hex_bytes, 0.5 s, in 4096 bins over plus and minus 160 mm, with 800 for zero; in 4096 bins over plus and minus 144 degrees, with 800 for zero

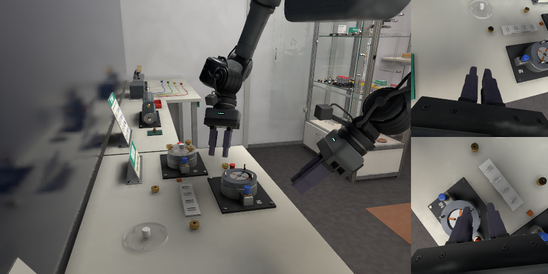R 34 323 800, -13 90 -41, -95 -1 30, 29. L 190 293 555, -66 74 11, 16 0 99, 13. Base. Camera 1299, 0 33 95, 100 1 0

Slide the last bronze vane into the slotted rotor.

603CC0A7F85A6FC6BAB20800800800800800800DD9800800800
